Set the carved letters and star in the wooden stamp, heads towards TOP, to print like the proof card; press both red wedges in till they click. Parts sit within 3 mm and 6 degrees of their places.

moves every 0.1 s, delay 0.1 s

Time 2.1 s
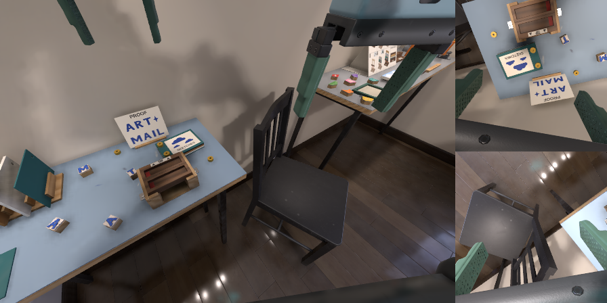C546 R542531296500600499401500489110e611501275 L455519336499600500401499489110e425490269 E493546

hold
hold
hold
hold
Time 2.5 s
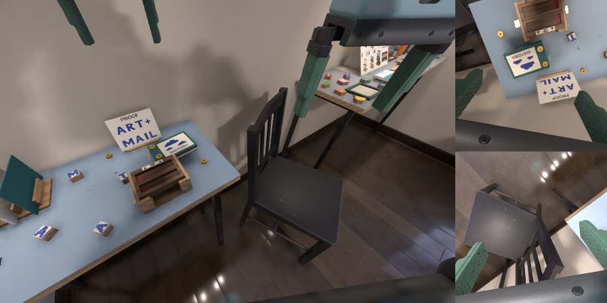C546 R542531296500600500401500489110e612501276 L455518336500600500401500489110e426491269 E493546

hold
hold
hold
hold
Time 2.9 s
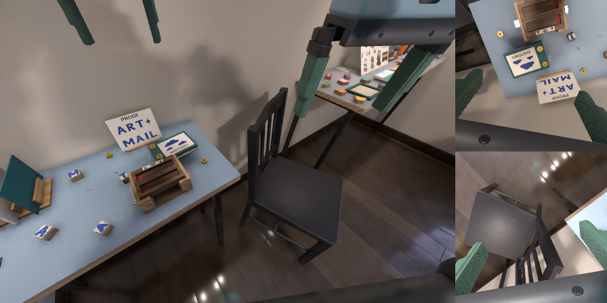C546 R542531296500600500401500489110e612501276 L455518336500600500401500489110e426490269 E493546

E501500
E514498
E540493
E574487
E606482
